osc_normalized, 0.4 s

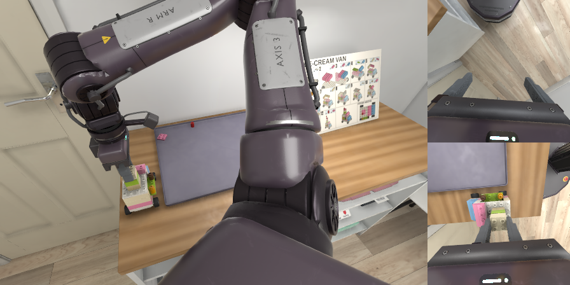R 423 -253 156, 0 0 -100, -70 71 0, 30. L 503 90 140, 0 0 -100, 0 100 0, 110. Base. Head -63 43. Camera 92 -75 545, 33 -65 -68, -89 -45 0

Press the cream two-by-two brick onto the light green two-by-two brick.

[-0.005, 0.004, -0.045, 0.000, 0.000, 0.000, 1.00, -0.002, 0.002, 0.001, 0.000, 0.000, 0.000, -1.00, 0.000, 0.000, 0.000, 0.000, 0.000]
